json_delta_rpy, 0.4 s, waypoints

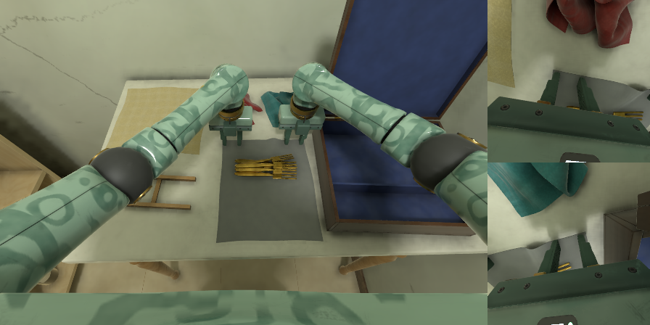R 556 -148 13, 0 0 -100, -1 -100 0, 32. L 552 35 14, 0 1 -100, -1 -100 -1, 32. Base. Head 0 58. Camera 131 0 565, 53 0 -85, 0 -100 0

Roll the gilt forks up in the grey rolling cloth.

{"right": {"position": {"x": 0.3, "y": 0.0, "z": -10.4}, "rotation": {"roll": 0.1, "pitch": -0.1, "yaw": 0.5}}, "left": {"position": {"x": 0.4, "y": -0.1, "z": -5.7}, "rotation": {"roll": 0.0, "pitch": 0.1, "yaw": -0.4}}, "base": {"forward": 0.4, "left": 0.3, "turn_left": 0.0}}
